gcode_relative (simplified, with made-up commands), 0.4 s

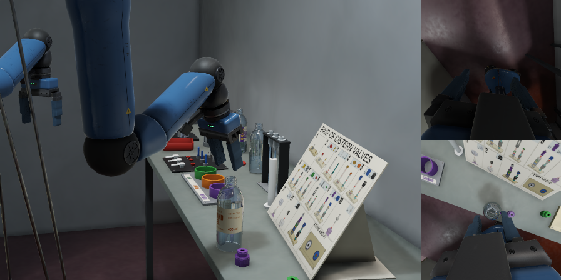R 458 -325 1043, 31 -15 -94, -44 -90 0, 46. L 575 277 1073, 0 0 -100, 0 -100 0, 94. Base. Camera -743 -693 1383, 92 32 -23, 33 -94 2

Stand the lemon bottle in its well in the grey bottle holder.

T1 G91 G1 X8.2 Y-3.5 Z-34.2
